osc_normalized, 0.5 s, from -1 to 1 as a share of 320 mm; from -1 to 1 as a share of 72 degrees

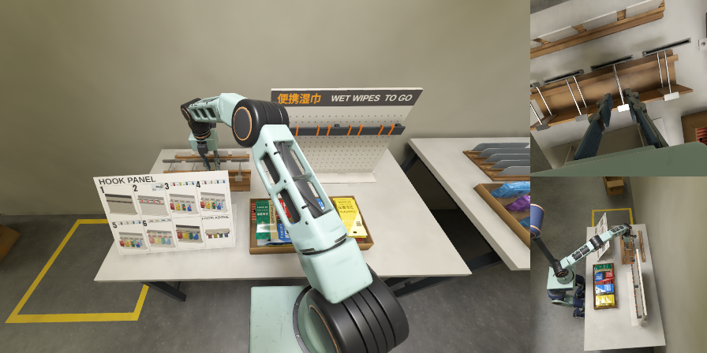R 602 358 105, 6 0 -100, 0 -100 0, 30. Base. Camera -2 134 716, 66 -1 -75, -2 -100 0

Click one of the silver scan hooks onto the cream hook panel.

[0.011, -0.008, -0.058, -0.001, -0.014, 0.001, 0.57, 0.000, 0.000, 0.000]
